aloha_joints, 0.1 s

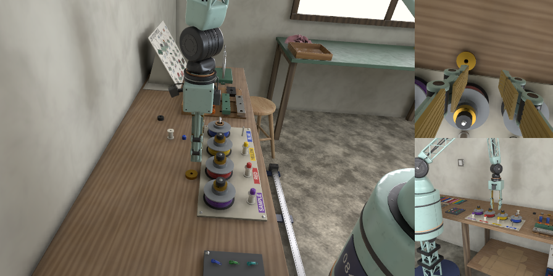R joints 44 45 126 -5 8 -39, 463 -428 83, 0 -1 -100, 0 -100 1, 54. Torso joints 228. Base. Camera 435 312 610, 0 -84 -55, -100 -4 6
[0.773, 0.792, 2.204, -0.085, 0.140, -0.686, 0.31, 0.228, 0.000, 0.000, 0.000]

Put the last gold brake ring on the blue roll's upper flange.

[0.733, 0.820, 2.226, -0.005, 0.096, -0.725, 0.31, 0.228, 0.000, 0.000, 0.000]
